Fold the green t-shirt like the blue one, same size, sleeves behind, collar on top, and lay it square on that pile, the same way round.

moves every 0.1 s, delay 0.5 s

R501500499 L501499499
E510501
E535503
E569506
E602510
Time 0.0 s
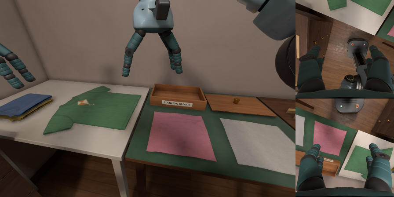C530 R504521328500600500401500484112t519434631i519566631m481566631r481434631e555503284 L417524311500600500599500516112t519566631i519434631m481434631r481566631e409502242 E491530

E623512
E626512
E610510
E578507
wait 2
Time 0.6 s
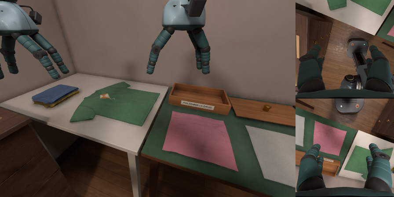C532 R531521323500600500401500512112t519434631i519566631m481566631r481434631e568503268 L443523331500600500599500488112t519566631i519434631m481434631r481566631e417501268 E507532

hold
hold
hold
hold
hold
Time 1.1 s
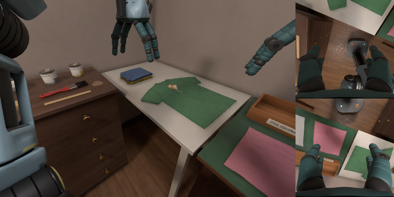C534 R570520301500600500417500555112t519434631i519566631m481566631r481434631e578502234 L495522347500600500583500445112t519566631i519434631m481434631r481566631e443500302 E534534

R500498498 L500498498
R500494498e500495501 L500494498e501495501
R500488498e500489501 L500488499e501488501
R500481499e500481501 L500481499e501480501
R500474499e499476502 L500474499e501475501
R500468499e497473503 L500468498e503472501
R500466498e495471503 L500466498e504471501
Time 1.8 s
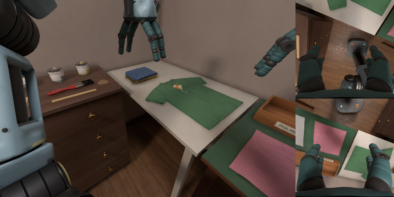C534 R571520300500600500417500556112t519434631i519566631m481566631r481434631e578502233 L497522347500600500583500444112t519566631i519434631m481434631r481566631e444500303 E534534

R500468498e497472502 L500468498e503471500
R500469498e496471501 L500469499e503472500
R500472499e500473501 L500471499e501472501
R500472499e501473501 L500471499e501472501
R500472499e501473501 L500472498e501472501
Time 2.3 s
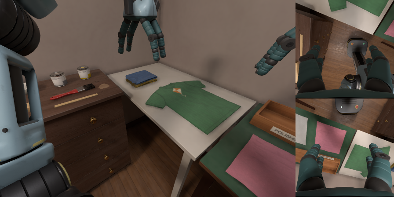C534 R571519300500600500417500556112t519434631i519566631m481566631r481434631e577502234 L497521347500600500583500444112t519566631i519434631m481434631r481566631e444500303 E534534

R500471498e499472501 L500471498e501472501
R500470498e498472501 L500471498e502472501
R500471498e499472501 L500470498e502472501
R500471498e500472501 L500471499e502472501
R500472498e502473501 L500472499e501472501
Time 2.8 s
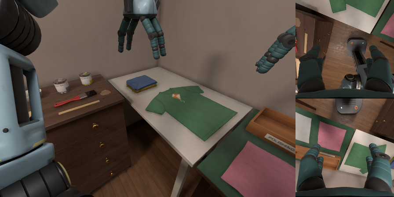C534 R571518300500600500417500556112t519434631i519566631m481566631r481434631e577502234 L497521348500600500583500444112t519566631i519434631m481434631r481566631e445500303 E534534

R500472498e501473501 L500472499e501472501
R501472498e501473501 L500472498e501472500
R500472499e500473501 L500472498e501472500
R500471499e500473502 L500471498e501472500
R500473498e503473501 L500472498e500472501
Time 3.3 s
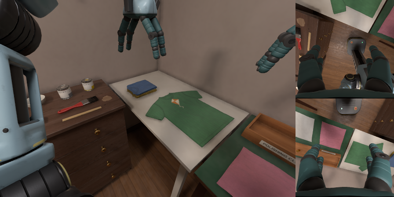C534 R571518300500600500417500556112t519434631i519566631m481566631r481434631e577502234 L497521347500600500583500444112t519566631i519434631m481434631r481566631e445500303 E534534

R500477498e506473499 L500476498e498473501
R500483498e506479498 L500483498e498479501
L500490498
hold
L500498499
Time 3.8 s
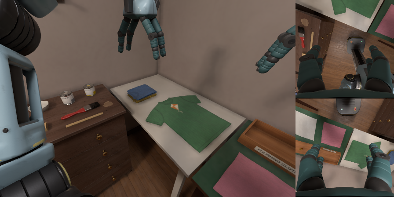C534 R571518300500600500417500556112t519434631i519566631m481566631r481434631e577502234 L497521347500600500583500444112t519566631i519434631m481434631r481566631e444500303 E534534

hold
hold
hold
hold
B503505497
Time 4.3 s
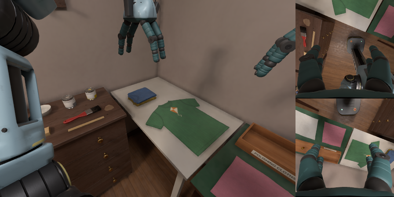C534 R571520300500600500417500556112t519434631i519566631m481566631r481434631e578502233 L497523347500600500583500444112t519566631i519434631m481434631r481566631e443500303 E534534

B508514492
B515526485
B521537479
B526546474
B530552470
B533556468
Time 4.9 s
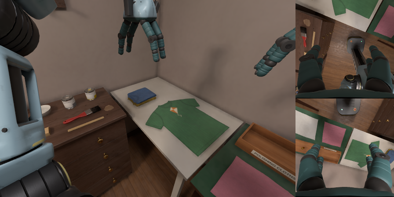C534 R571520300500600500417500556112t519434631i519566631m481566631r481434631e578502235 L497522348500600500583500444112t519566631i519434631m481434631r481566631e443501305 E534534

B534558466
B534558466
B532556468
B530551471
B525543475
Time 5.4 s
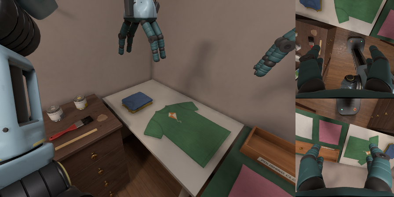C534 R571520300500600500417500556112t519434631i519566631m481566631r481434631e579502233 L497523348500600500583500444112t519566631i519434631m481434631r481566631e444500303 E534534

B520534480
B513524486
B507513492
R501499495
B500501500
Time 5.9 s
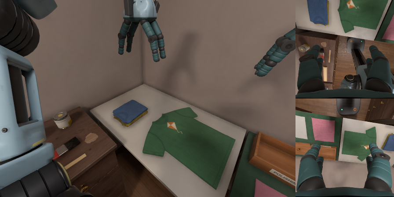C535 R571520300500600500417500556112t519434631i519566631m481566631r481434631e579502232 L497523347500600499583499444112t519566631i519434631m481434631r481566631e444500302 E534534

B501501500
B502503499
B502503498
B502505497
B503505497
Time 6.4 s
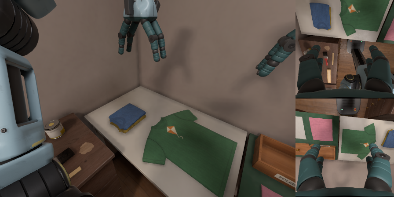C534 R571520299500600500417500556112t519434631i519566631m481566631r481434631e579502232 L497522347500600500583500444112t519566631i519434631m481434631r481566631e443500303 E534534

B503506497
B504506497
B504507496
B504508495
B504509495
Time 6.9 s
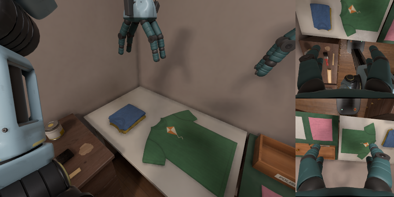C534 R571520300500600500417500556112t519434631i519566631m481566631r481434631e578502233 L497522347500600500583500444112t519566631i519434631m481434631r481566631e443500303 E534534

B505509495
B505509495
B505509495
B505510494
B506510494
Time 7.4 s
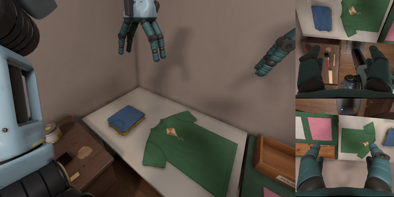C534 R571520300500600500417500556112t519434631i519566631m481566631r481434631e578502233 L497522348500600500583500444112t519566631i519434631m481434631r481566631e443500303 E534534

B506510494
B506510495
B505510494
B505510494
B505509494
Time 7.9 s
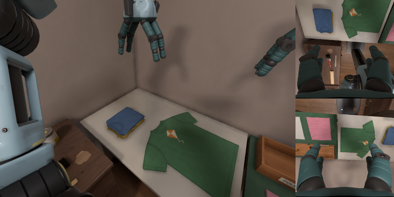C534 R571520300500600500417500556112t519434631i519566631m481566631r481434631e578502233 L497522347500600500583500444112t519566631i519434631m481434631r481566631e443500303 E534534

B506509495
B505509495
B505509495
B504508496
B504508496
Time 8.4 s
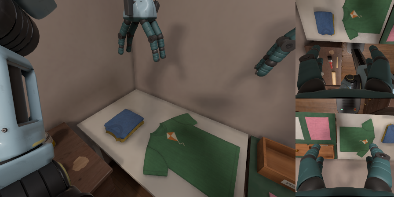C534 R571520300500600500417500556112t519434631i519566631m481566631r481434631e578502233 L497522347500600500583500444112t519566631i519434631m481434631r481566631e444500303 E534534

B504507496
B504506496
B503505497
B502505497
B502504498
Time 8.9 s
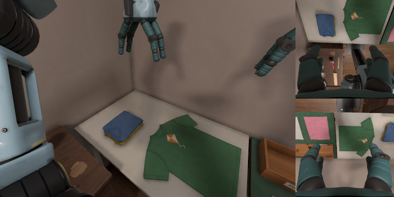C534 R571520300500600500417500556112t519434631i519566631m481566631r481434631e578502233 L497522347500600500583500444112t519566631i519434631m481434631r481566631e443500303 E534534

B502503498
B502502499
hold
B500501500
hold
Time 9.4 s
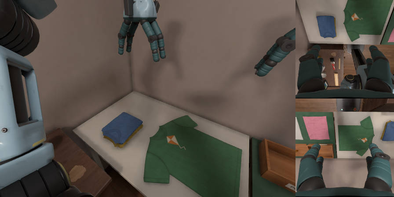C534 R571520300500600500417500556112t519434631i519566631m481566631r481434631e578502233 L497522347500600500583500444112t519566631i519434631m481434631r481566631e443500303 E534534

hold
hold
hold
hold
hold
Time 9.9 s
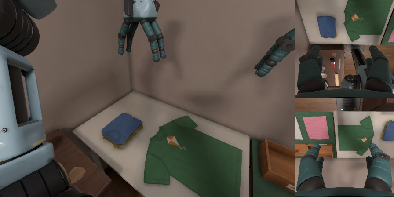C534 R571520300500600500417500556112t519434631i519566631m481566631r481434631e578502233 L497522347500600500583500444112t519566631i519434631m481434631r481566631e443500303 E534534

hold
hold
hold
hold
hold
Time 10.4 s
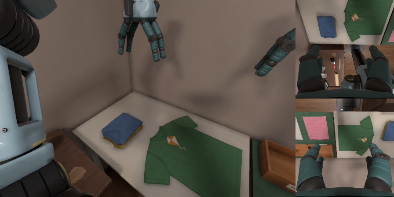C534 R571520300500600500417500556112t519434631i519566631m481566631r481434631e578502233 L497522347500600500583500444112t519566631i519434631m481434631r481566631e443500303 E534534

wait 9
E491507
E468527
E441551
E423566
E428562
E451541
hold
hold
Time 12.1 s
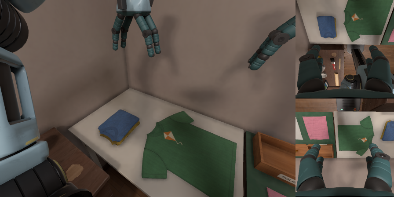C539 R564518307500600500412500548112t519434631i519566631m481566631r481434631e578500241 L485521347500600500588500452112t519566631i519434631m481434631r481566631e437499298 E529539

hold
hold
hold
hold
B502500500
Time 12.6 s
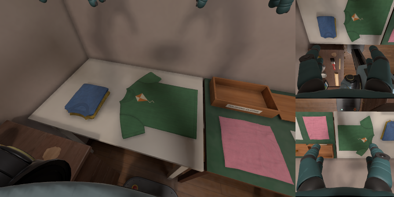C551 R544514322500600500403500525112t519434631i519566631m481566631r481434631e573497262 L457517342500600500597500475112t519566631i519434631m481434631r481566631e422495282 E514551

B509500500
B518500500
B522500500
B517500500
hold
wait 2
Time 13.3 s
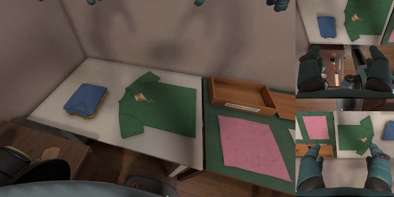C551 R543514323500600500403500525112t519434631i519566631m481566631r481434631e573497264 L457517342500600500597500475112t519566631i519434631m481434631r481566631e423495284 E514552

hold
hold
hold
hold
hold
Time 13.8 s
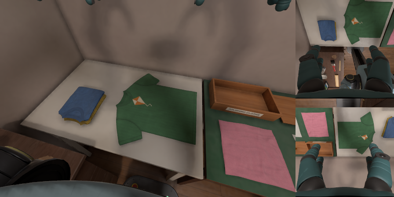C552 R543514321500600500403500525112t519434631i519566631m481566631r481434631e573496261 L457516341500600500597500475112t519566631i519434631m481434631r481566631e422495281 E514552

hold
hold
hold
hold
hold
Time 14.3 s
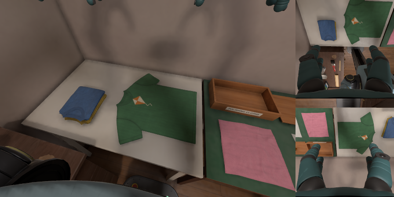C552 R543514322500600500403500525112t519434631i519566631m481566631r481434631e572497261 L457517342500600500597500475112t519566631i519434631m481434631r481566631e422495281 E514552

R501504498e500505501 L500504498e501505501
R500511497e500513501 L500511497e501513501
R500521497e501521501 L500521497e500521501
R501530498e503526500 L501530499e498527501
R501532499e503528500 L501532499e498529501
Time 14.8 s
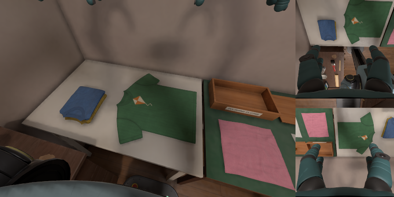C552 R543514322500600500403500525112t519434631i519566631m481566631r481434631e572497262 L457517342500600500597500475112t519566631i519434631m481434631r481566631e422495282 E514552

R501531499e503529500 L501531499e499529501
R501528498e500528501 L501527498e500528501
R501527498e500528501 L500526498e501527501
R501527498e500528501 L500526498e501527501
R500527499e499528501 L500527498e501527501
